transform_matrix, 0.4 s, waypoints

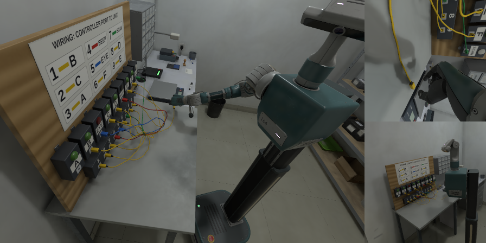R 244 -630 832, -15 -72 -67, 98 -21 1, 16, tips 15 25 124, 15 69 125, 6 44 74, -10 40 66, -22 40 59. Base. Camera 610 337 1562, -32 -69 -65, -94 30 15
matrix: 0.148 0.978 -0.150 0.244 0.656 -0.210 -0.725 -0.630 -0.740 0.009 -0.672 0.832; gripper: 0.016; thumb: 0.015 0.025 0.124; index: 0.015 0.069 0.125; middle: 0.006 0.044 0.074; ring: -0.010 0.040 0.066; little: -0.022 0.040 0.059
base: 0.000 0.000 0.000

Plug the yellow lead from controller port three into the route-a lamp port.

matrix: 0.176 0.967 -0.184 0.241 0.648 -0.254 -0.718 -0.647 -0.741 0.007 -0.671 0.799; thumb: 0.015 0.024 0.125
